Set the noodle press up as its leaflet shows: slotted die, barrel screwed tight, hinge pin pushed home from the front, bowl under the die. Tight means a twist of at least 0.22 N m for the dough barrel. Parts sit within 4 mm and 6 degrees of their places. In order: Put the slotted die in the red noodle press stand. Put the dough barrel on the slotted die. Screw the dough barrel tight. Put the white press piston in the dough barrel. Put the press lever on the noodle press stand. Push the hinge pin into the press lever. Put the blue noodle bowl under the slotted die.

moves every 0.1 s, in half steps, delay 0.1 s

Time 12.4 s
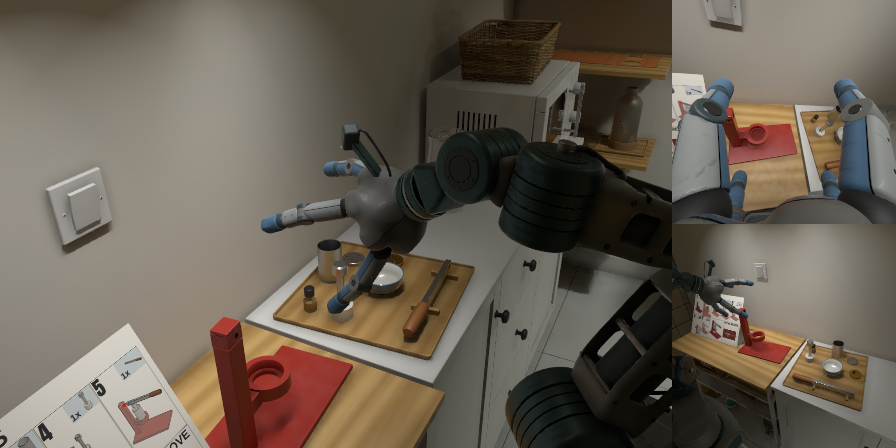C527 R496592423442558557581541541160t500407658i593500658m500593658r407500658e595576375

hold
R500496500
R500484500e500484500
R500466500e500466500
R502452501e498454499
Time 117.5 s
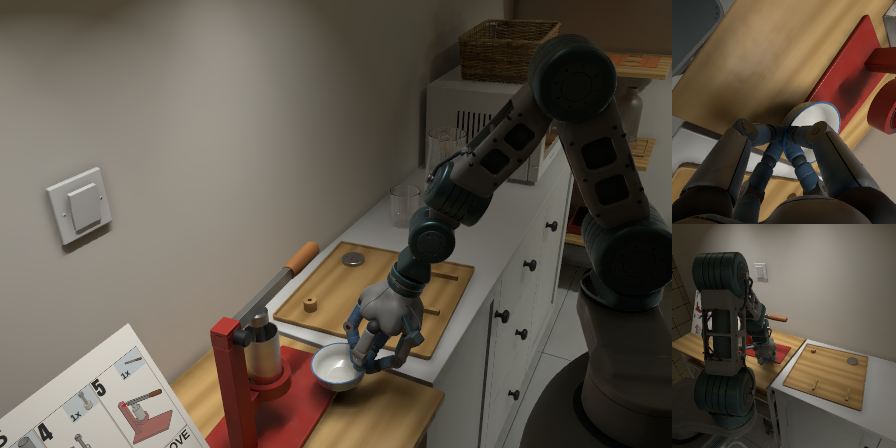C527 R503667446459591497423467554006t500487657i510500658m500512657r488500657e573548442

R422516459490490502500m498482489e438528503
R433512474m498482490e447524498
R461506491i482499489m498482489
R486502499i482499489m498482489
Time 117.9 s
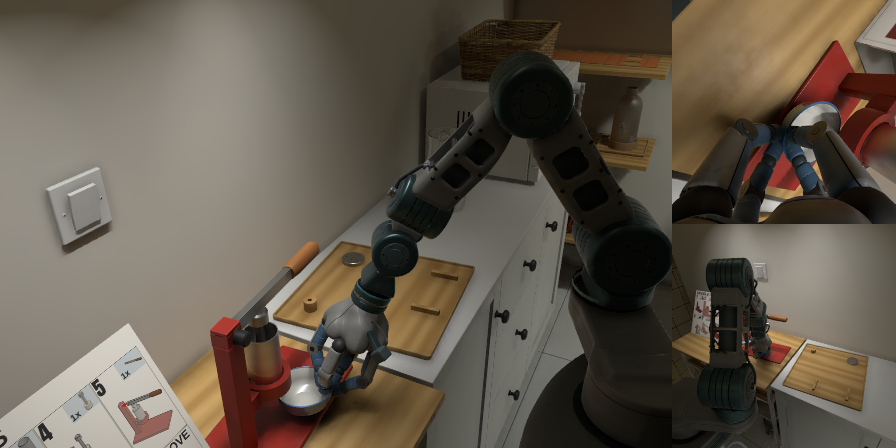C527 R488670438459590489419469551006t500487657i510500658m500512657r488500658e559554442

Ri482499489m498482489
Ri482499489m498482489
R497500500i482499489m498482489r519499489
R480502496i482499489m498482489r519499489
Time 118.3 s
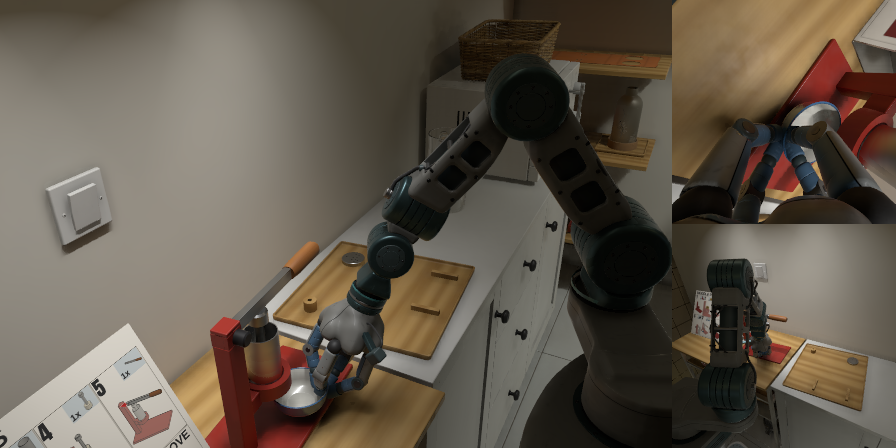C527 R488670438458590490420469551006t500487657i510500658m500512657r488500658e559554443

R462506492502500501500i482499489m498482489r519499489
R464510491i482499490m498482490
R475512492501500498500t500509495i487499492m498486492r514499492
Rt500503499i495500498m499495498r505500498
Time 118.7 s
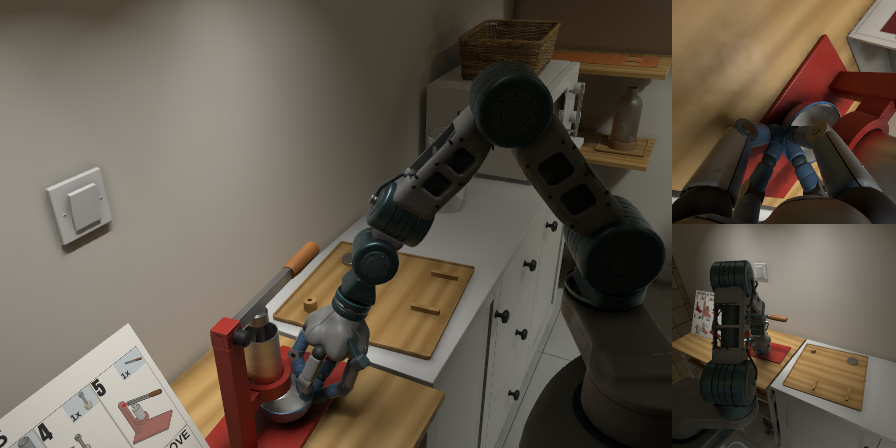C527 R481672436459590490420469550006t500487657i510500658m500512657r488500658e553557442

R497502500t500499500i501500500m500501500r499500500
Rt500497500i503500500m500503500r497500500
Rt500495499i505500499m500505499r495500499
Rt500491499i512500499m500509499r491500499
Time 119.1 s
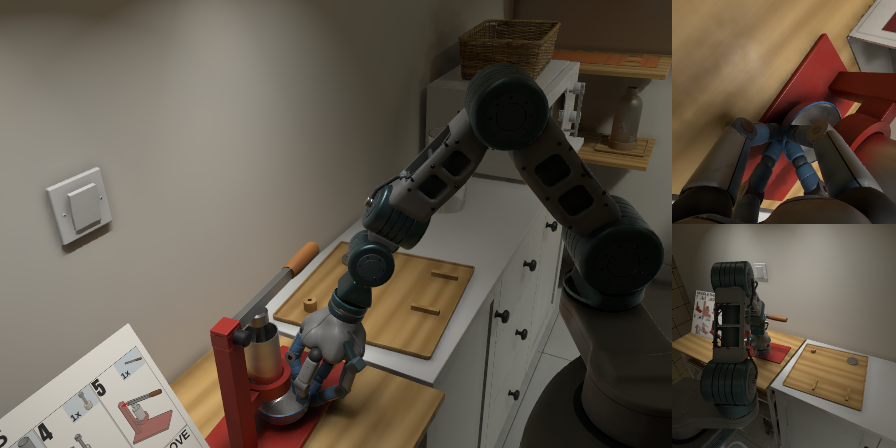C527 R481672436459590490420469550011t500484657i512500658m500514658r486500658e553557442

Rt500492500i512500499m500510499r490500499
R500500500t500497501i507500500m500507500r495500500
R500498500500500503500i502500500m500502500r499500500
R501492498495500509500t500502500i499500500
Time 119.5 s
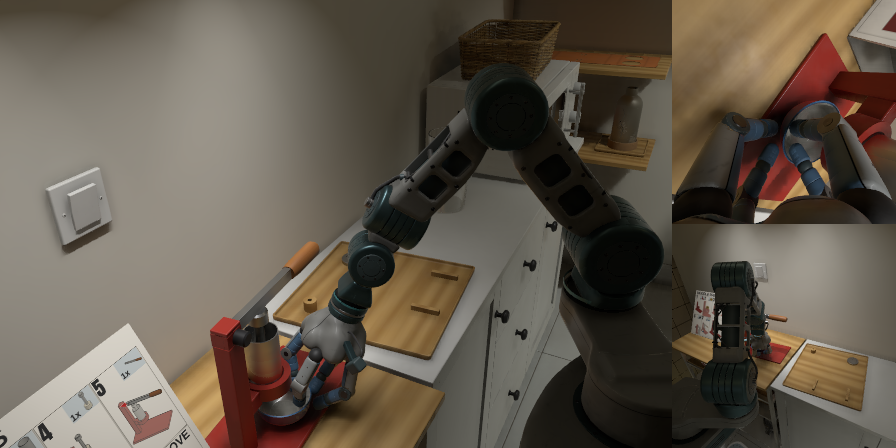C527 R481672436458590490420468550027t500477658i523500657m500523657r477500657e553557441

R507486498490500518500
R508486499489500530500t500501500
R508488499489498535500
R509496502488498537500
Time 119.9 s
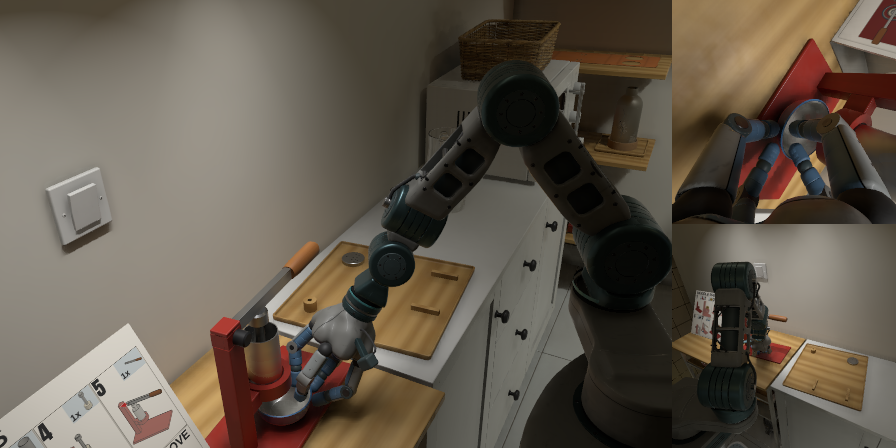C527 R482670436445582485425459553025t500478657i522500657m500522657r478500657e557556443

R507504504488500537500
R509508502488500540500
R507508501488500540500
R509508502490500538500
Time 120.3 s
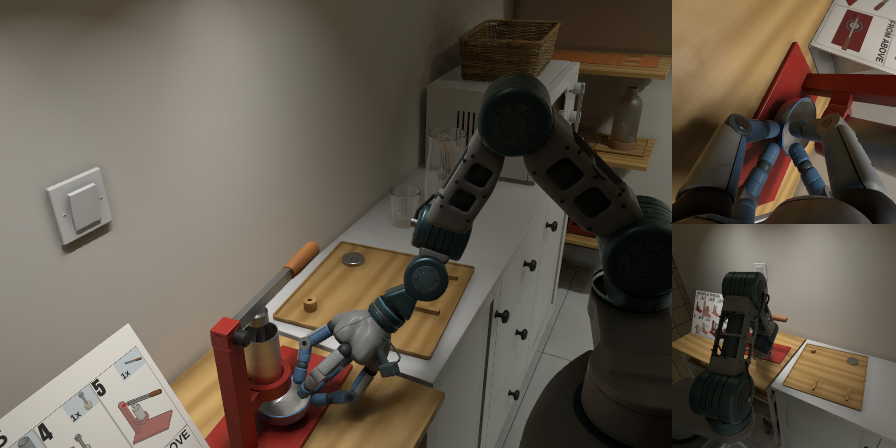C527 R483670436423560478440444557025t500479658i522500657m500522657r478500657e558566452

R505506504491500536500
R499504502494500526500
R493502499494500516500
R482502493
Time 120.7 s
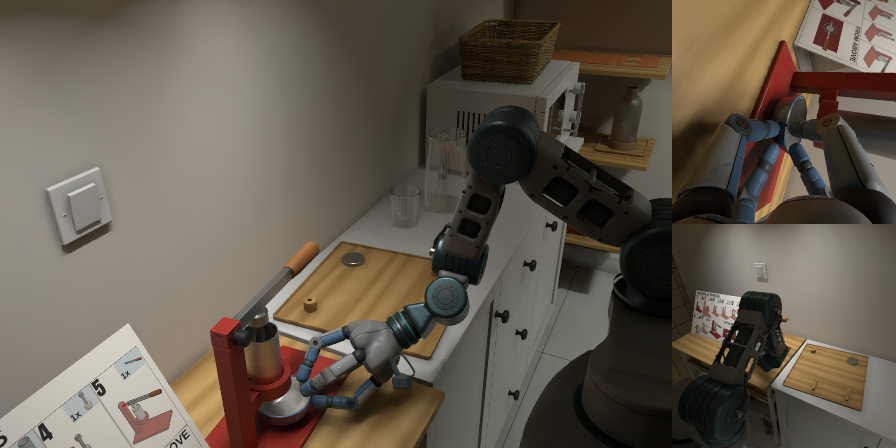C527 R482670436413544476452436560025t500479658i522500657m500522657r478500657e558578458

R477502494m500499501
R474500494
R477500494
R485498496
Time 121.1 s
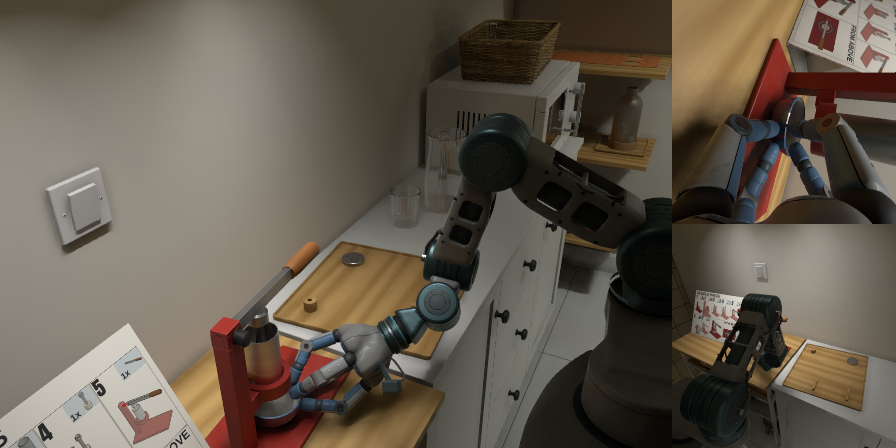C527 R478671435413542476452436560024t500479658i522500657m500522658r478500657e554579457

hold
hold
hold
R522500505
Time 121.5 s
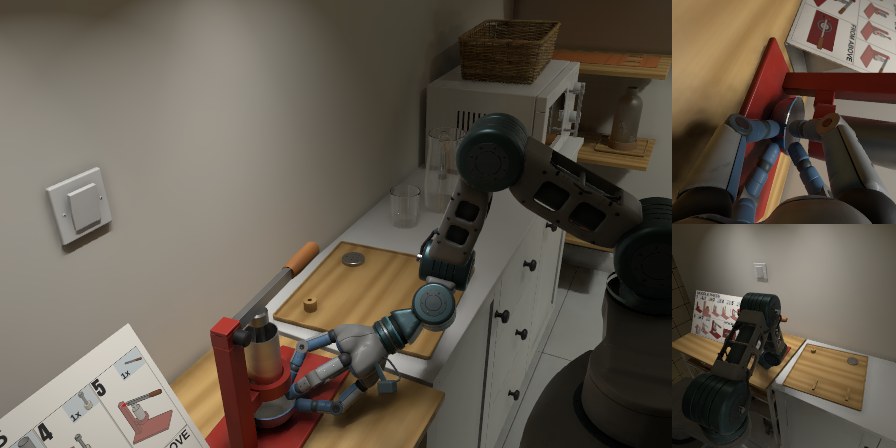C527 R477670435413542476452436560024t500479658i522500657m500521658r478500657e554579457

R544496510t500494500i506500501m500506500r494500501
R557484516t500482500i518500501m500518500r482500501
R561470517500498500500r483500500
R566452518502498494500e578442499
